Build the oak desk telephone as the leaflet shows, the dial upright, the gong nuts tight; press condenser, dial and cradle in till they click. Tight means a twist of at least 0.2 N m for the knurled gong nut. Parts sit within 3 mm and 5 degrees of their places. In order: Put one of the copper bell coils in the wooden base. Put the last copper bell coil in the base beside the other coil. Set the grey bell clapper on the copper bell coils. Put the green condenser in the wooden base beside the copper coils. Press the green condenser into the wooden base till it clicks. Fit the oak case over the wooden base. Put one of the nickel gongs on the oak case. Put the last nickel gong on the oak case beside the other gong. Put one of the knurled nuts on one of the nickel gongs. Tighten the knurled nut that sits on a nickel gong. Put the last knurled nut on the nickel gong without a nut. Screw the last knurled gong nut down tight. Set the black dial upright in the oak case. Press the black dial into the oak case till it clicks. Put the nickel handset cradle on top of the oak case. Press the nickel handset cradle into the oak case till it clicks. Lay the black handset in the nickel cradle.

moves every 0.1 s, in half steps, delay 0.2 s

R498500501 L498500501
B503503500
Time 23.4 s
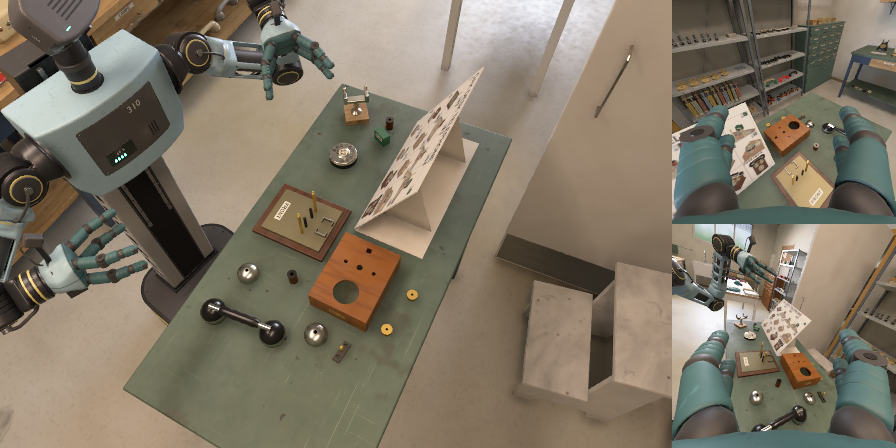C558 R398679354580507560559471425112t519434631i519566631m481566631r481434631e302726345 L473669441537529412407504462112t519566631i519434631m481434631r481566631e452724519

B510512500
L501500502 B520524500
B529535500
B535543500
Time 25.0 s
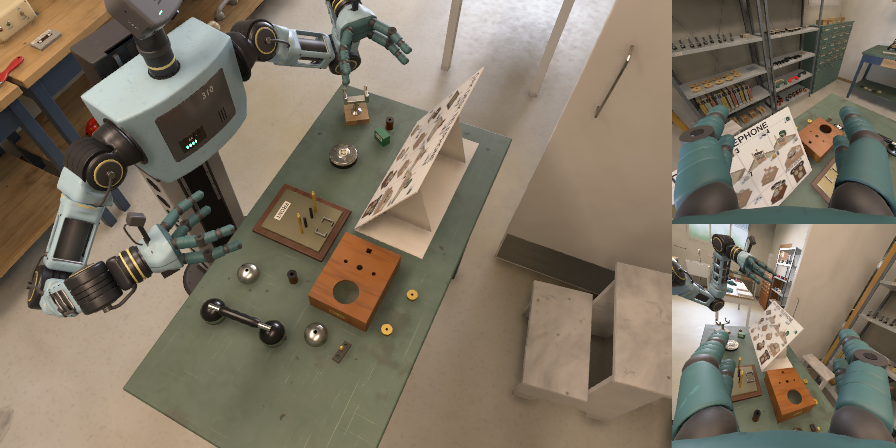C558 R438679363580507560559471425112t519434631i519566631m481566631r481434631e343726353 L513669449537529412407504462112t519566631i519434631m481434631r481566631e493724527

hold
hold
hold
hold
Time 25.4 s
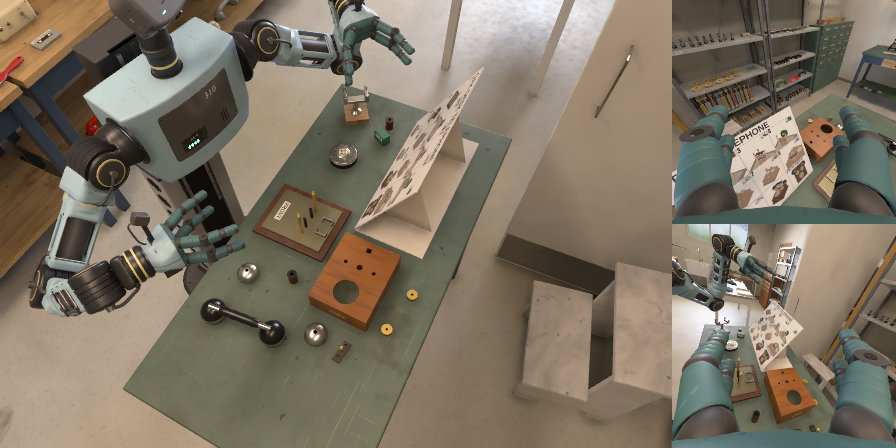C558 R439679363580507560559471425112t519434631i519566631m481566631r481434631e343726354 L513669450537529412407504462112t519566631i519434631m481434631r481566631e493724527

hold
L499498502499500498500
L505488497498498491500
L516474488496496480500
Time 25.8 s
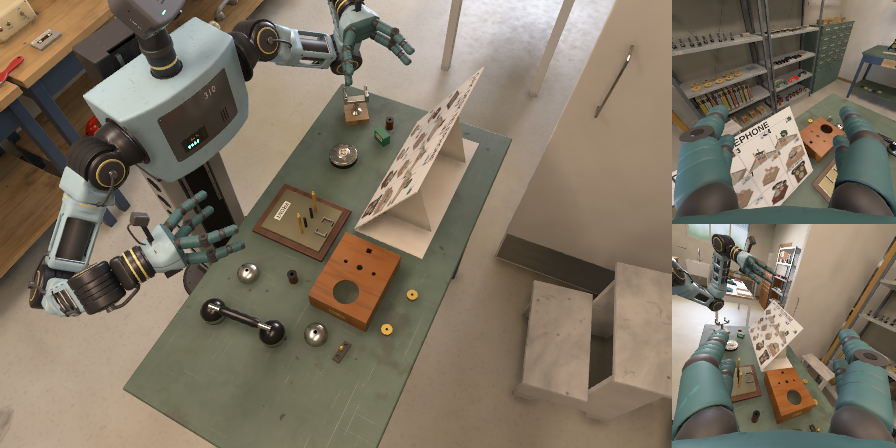C558 R439679363580507560559471425112t519434631i519566631m481566631r481434631e343726354 L513669449537529412407504462112t519566631i519434631m481434631r481566631e493724527

L531452480492492464500
L546430472489488445500
L555408469489484424500e516462509
L558386465492478402500e519452514
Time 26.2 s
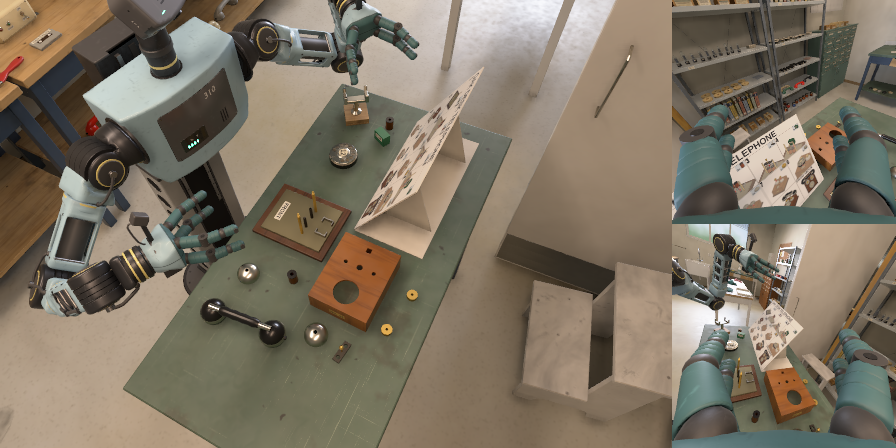C558 R439679363580507560559471425112t519434631i519566631m481566631r481434631e343726354 L516665447542522412409514460112t519566631i519434631m481434631r481566631e494722527

L550368465494474379500e518446518
L536356465501470356500e515440519
L509354463510466334500e511438520
L475366459523462313500e506436529
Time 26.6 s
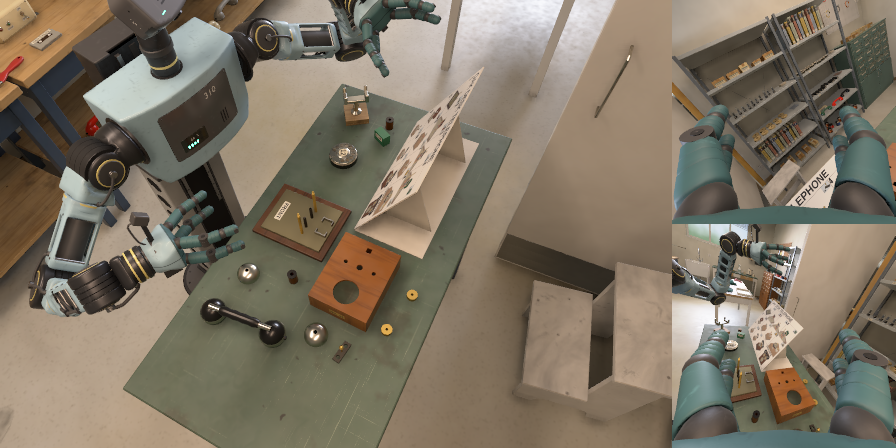C558 R439679363580507560559471425112t519434631i519566631m481566631r481434631e343726353 L527643441557488419440561449112t519566631i519434631m481434631r481566631e498712530

L431392450535460293500e500432534
L389436444548460276500e491430545
L357494440559462263500e480428552
L344564443569468256500e469426555
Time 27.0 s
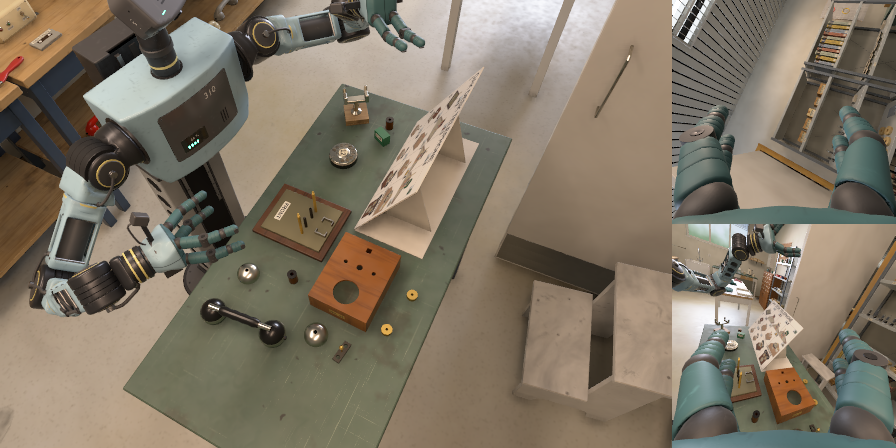C558 R439679363580507560559471425112t519434631i519566631m481566631r481434631e343726354 L522625435542450424521587455112t519566631i519434631m481434631r481566631e499704533

L360642452582476253500
L404712471595484259500
L466764509608494271500e446432561
L532790560622504290500e440442559
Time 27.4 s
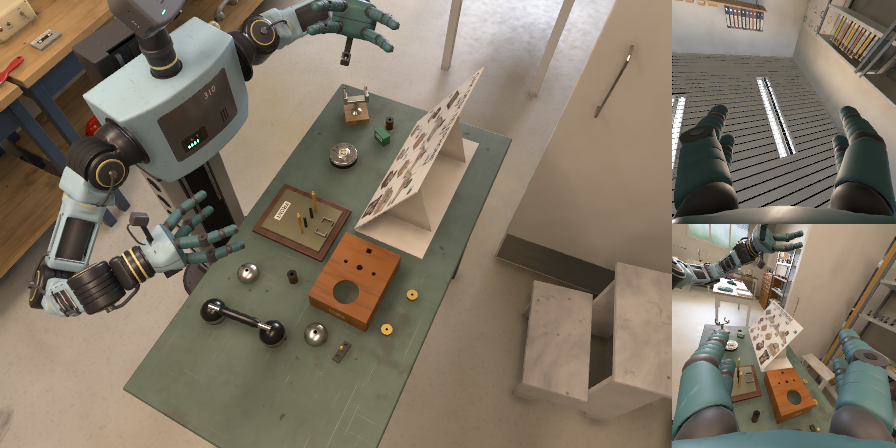C558 R439679363580507560559471425112t519434631i519566631m481566631r481434631e343726354 L498634425491461408599505488112t519566631i519434631m481434631r481566631e495693541

L585786620633510314500e434450553
L623756675641512344500e436462547
L637714719642512374500e438468540
L631664744640508402500e444480533
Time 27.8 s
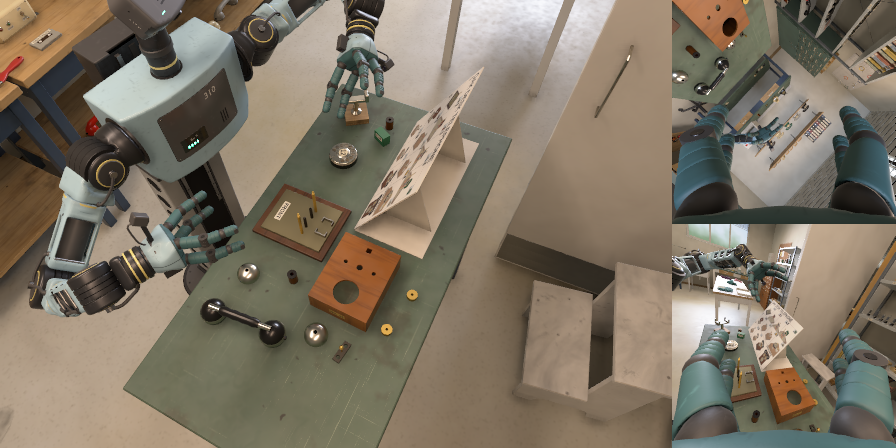C558 R439679363580507560559471425112t519434631i519566631m481566631r481434631e343726353 L505685437494549413543423453112t519566631i519434631m481434631r481566631e482681553

L611614750632504429500e450486529
L584572740617500450500e453490524
L558540712602496468500e463492518
L536520674581494480500e471494512
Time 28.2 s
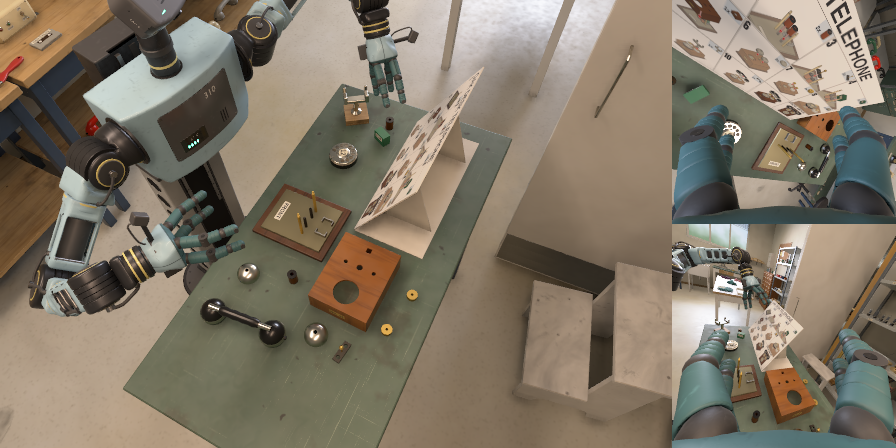C558 R439679363580507560559471425112t519434631i519566631m481566631r481434631e343726354 L525708476525590465511461408112t519566631i519434631m481434631r481566631e472677559

L520508629560494489500e481496507
L509502580539496495500e493498502
L502498540
L500498515509498498500
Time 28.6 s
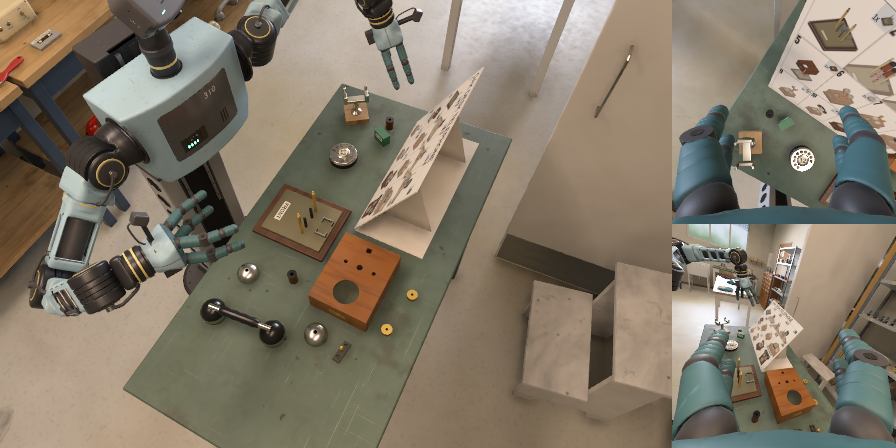C558 R439679363580507560559471425112t519434631i519566631m481566631r481434631e343726353 L529711499533594498511494401112t519566631i519434631m481434631r481566631e468677561

hold
hold
hold
hold
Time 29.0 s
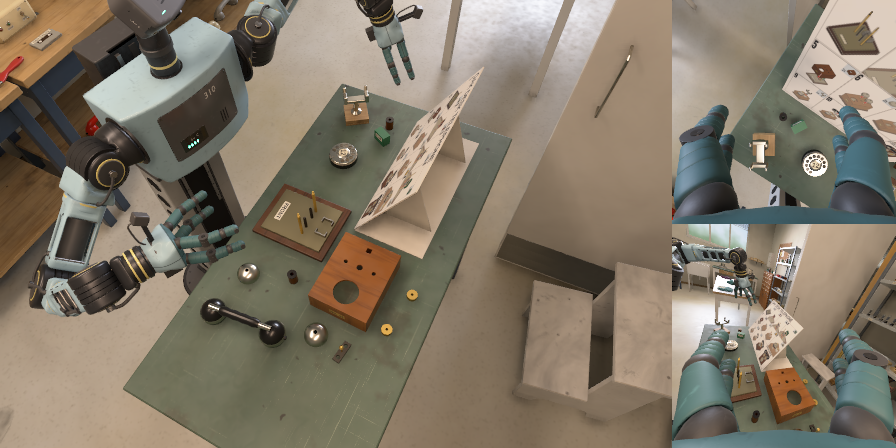C558 R439679363580507560559471425112t519434631i519566631m481566631r481434631e343726353 L530711503534594504512500401112t519566631i519434631m481434631r481566631e467676561

L496498501
hold
L496498501
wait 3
R502500499498502499500
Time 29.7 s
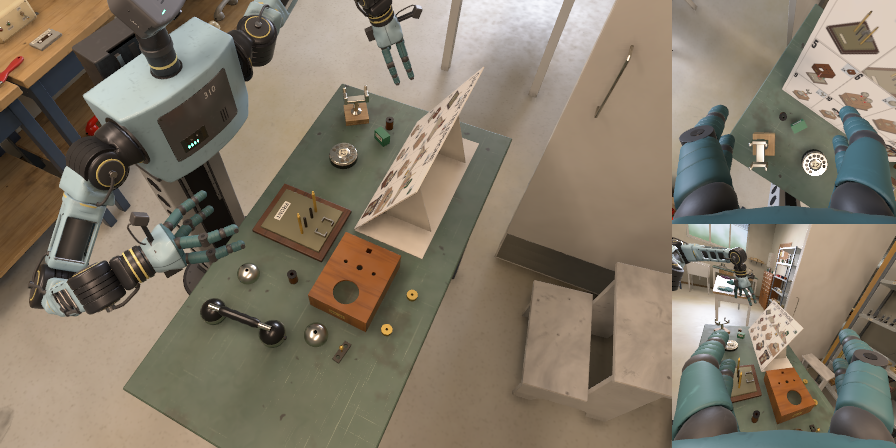C558 R439679363580507560559471425112t519434631i519566631m481566631r481434631e343726353 L529711503534594504512500401112t519566631i519434631m481434631r481566631e467676561

R513502491493508496500
R526504483484514491500
R540504470475522484500
R554504460465530479500
R566500449454538474500
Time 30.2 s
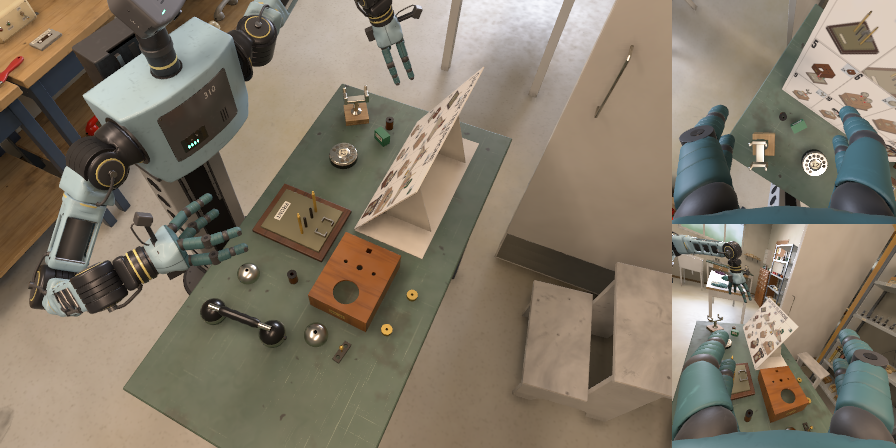C558 R442679361582508556555466424112t519434631i519566631m481566631r481434631e343726353 L530711502534594504512500401112t519566631i519434631m481434631r481566631e467676561

R575496439441546468500e524500490
R579486432428550462500
R580472428413556455500
R575454431398558451500
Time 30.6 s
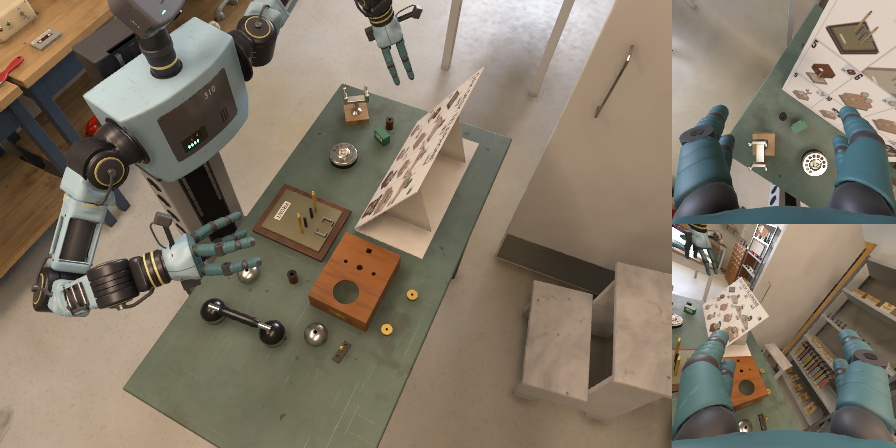C558 R453680353593507537533441427112t519434631i519566631m481566631r481434631e346725352 L530711502534594504512500401112t519566631i519434631m481434631r481566631e467676561

R568434441383560446500
R555414462367558441500e536490484
R545396490354558435500e539486482
R529386528343554432500e539482482
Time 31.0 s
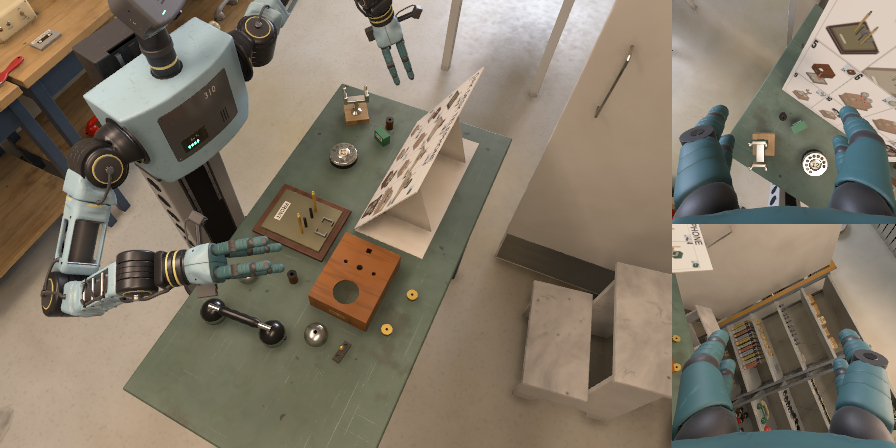C558 R466671340599489504490404475112t519434631i519566631m481566631r481434631e353725349 L530711502534594504512500401112t519566631i519434631m481434631r481566631e467676561

R516384572333552429500e543480482
R505394616326546427500
R496418660318540424500
R491454698312532423500e543472482
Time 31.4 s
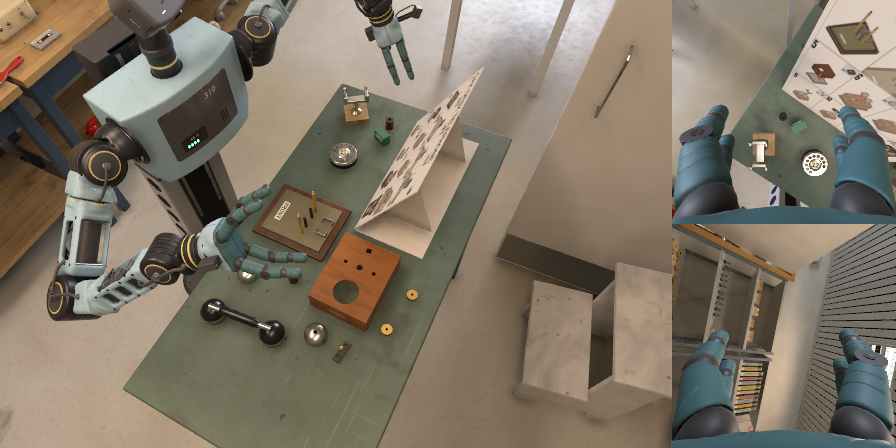C558 R471652347588453501462431562112t519434631i519566631m481566631r481434631e359721346 L530711503534594504512500401112t519566631i519434631m481434631r481566631e467676561

R486502721310524422500e541468481
R482556733308514424500e539464482
R480612726305502425500e537460482
R479662701307492427500e537456482
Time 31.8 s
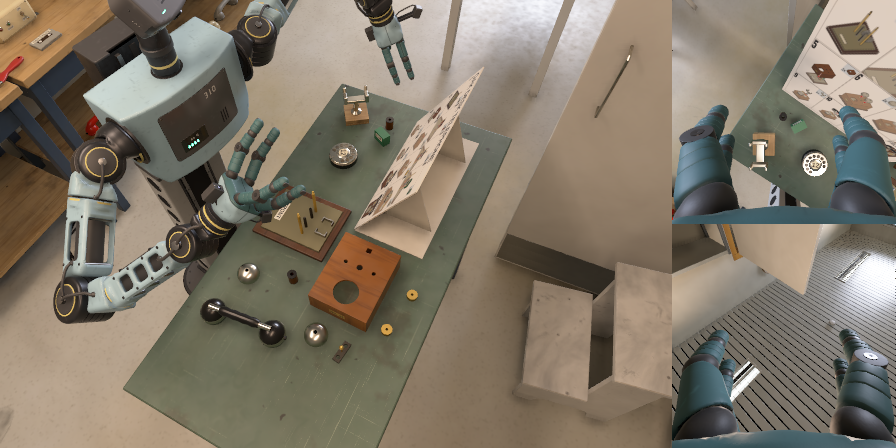C558 R469647375571441539465519592112t519434631i519566631m481566631r481434631e364718344 L530711503534594504512500401112t519566631i519434631m481434631r481566631e467676561

R480704663307482432500e536456484
R481728613313474440500
R483738557319466448500
R486732504329464459500
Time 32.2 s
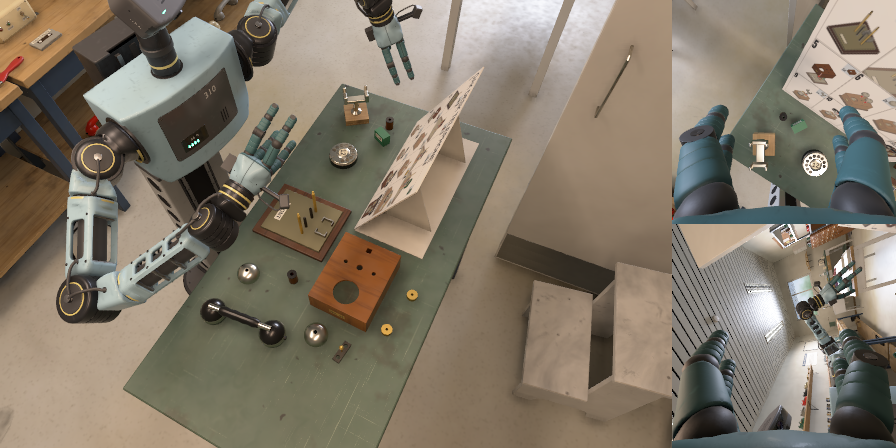C558 R466672407552483583490596526112t519434631i519566631m481566631r481434631e370713341 L530711503534594504512500401112t519566631i519434631m481434631r481566631e467676561

R490712457338462468500
R493682420352464479500
R493650398366468487500
R495616386381472493500
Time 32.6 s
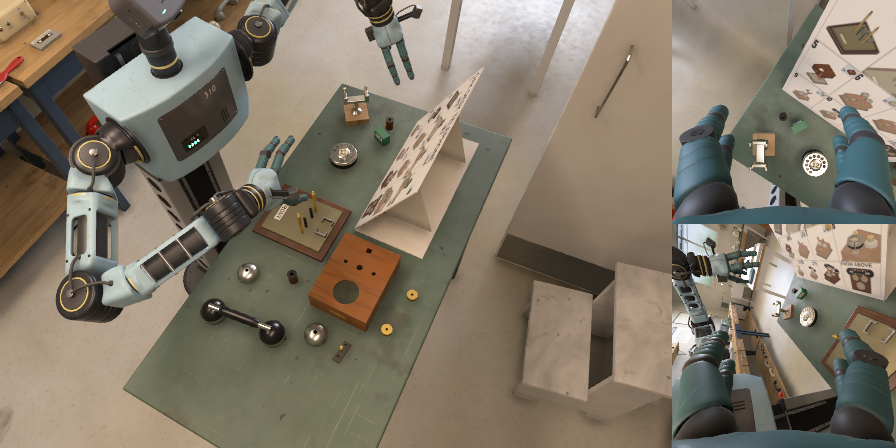C558 R464709409540550577517578440112t519434631i519566631m481566631r481434631e374706339 L530711503534594504512500401112t519566631i519434631m481434631r481566631e467676561

R494584388396476498500
R494558396412482501500
R495538413430486502500
R495522434449490502500
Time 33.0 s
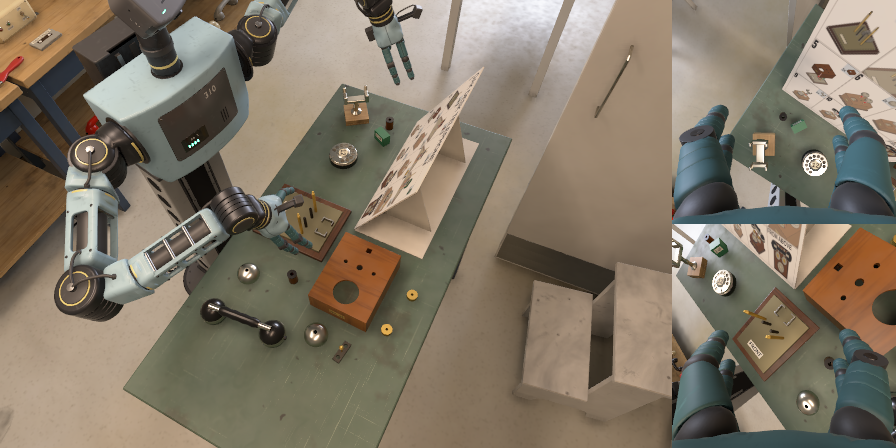C558 R464729391534586538532527409112t519434631i519566631m481566631r481434631e377700339 L530711503534594504512500401112t519566631i519434631m481434631r481566631e467676561

R496510457468494501500
R496504478483498501500
hold
hold
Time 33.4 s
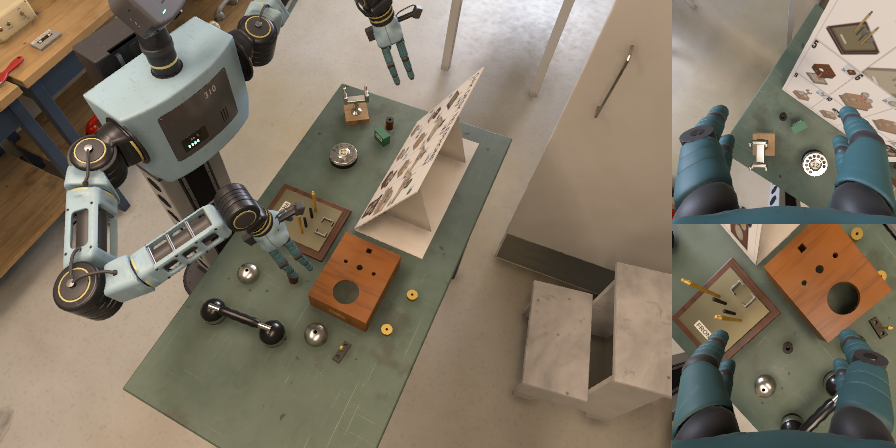C558 R463733380532594515537502407112t519434631i519566631m481566631r481434631e379697338 L530711503534594504512500401112t519566631i519434631m481434631r481566631e467676561

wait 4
R496498501
hold
hold
hold
Rt500506500i500494500m500494500r500506500
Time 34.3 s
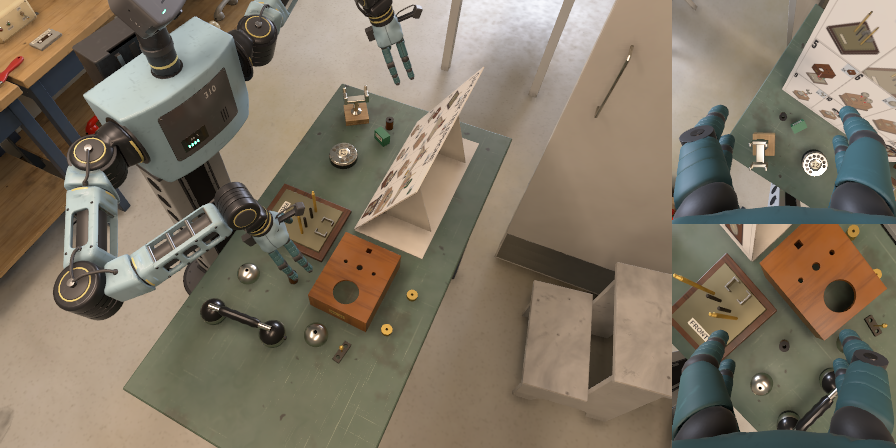C558 R463733379532594513537500407112t519434631i519566631m481566631r481434631e379696338 L530711503534594504512500401112t519566631i519434631m481434631r481566631e467676561

Rt500512500i500488500m500488500r500512500
Rt500512500i500488500m500488500r500512500
Rt500511500i500489500m500489500r500511500
Rt500511500i500489500m500489500r500511500
Rt500511500i500489500m500489500r500511500
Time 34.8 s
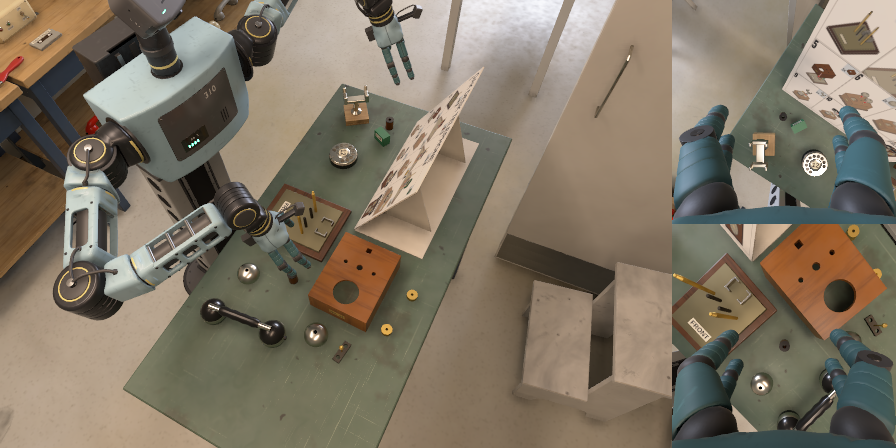C558 R463733379532594513537500407093t519446631i519555631m481555631r481445631e379696338 L530711503534594504512500401112t519566631i519434631m481434631r481566631e467676561

Rt500511500i500489500m500489500r500511500
Rt500511500i500489500m500489500r500511500
Rt500511500i500489500m500489500r500511500
Rt500511500i500489500m500489500r500511500
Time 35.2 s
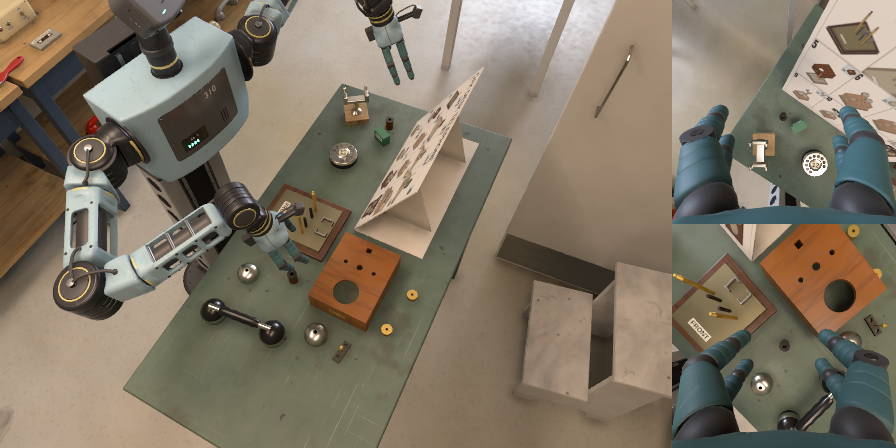C558 R463733379532594513537500407067t519459631i519543632m481543632r481457632e379696338 L530711503534594504512500401112t519566631i519434631m481434631r481566631e467676561

Rt500505500i500490500m500490500r500510500
Rt500505500i500495500m500495500r500505500
Rt500502499i500498499m500498499r500502499
R496502499t500507498i500492498m500492498r500508498
